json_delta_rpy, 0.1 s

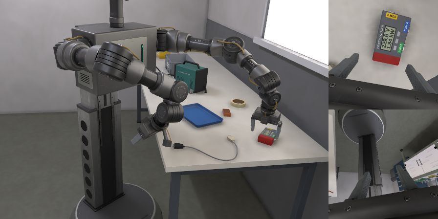R 391 -160 955, -67 -5 -74, 7 -100 0, 60. L 636 436 864, -4 20 -98, 99 16 0, 110. Base. Camera 1156 -857 1538, -62 67 -40, 72 69 4

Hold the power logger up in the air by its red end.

{"left": {"position": {"x": 1.5, "y": 0.6, "z": -10.2}, "rotation": {"roll": -0.2, "pitch": 0.2, "yaw": 0.1}, "grip": 0.87}}
